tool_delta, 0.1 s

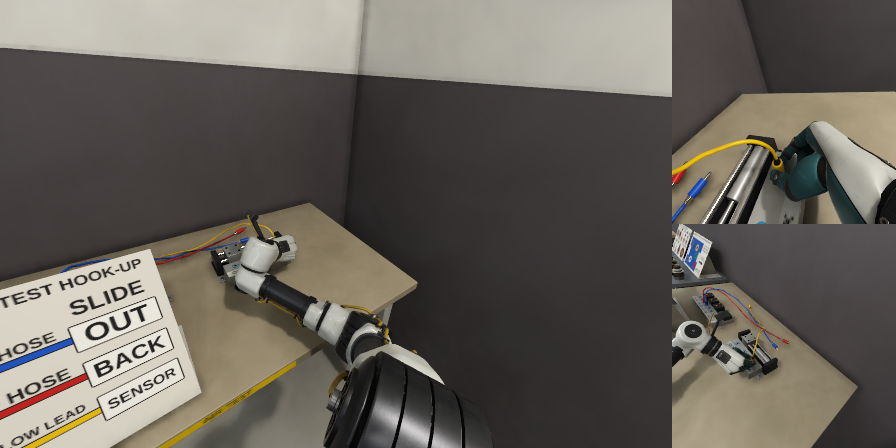R -168 508 667, -43 69 58, 80 0 60, 2, tips 19 35 124, 17 58 125, 7 45 63, -10 43 56, -22 42 51. Base. Head -67 29. Camera 563, 3 51 86, 100 -6 0

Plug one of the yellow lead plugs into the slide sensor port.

R491502508501498501498t502532484i506466481m500500500r500500500l500500500 B500500500 E501500
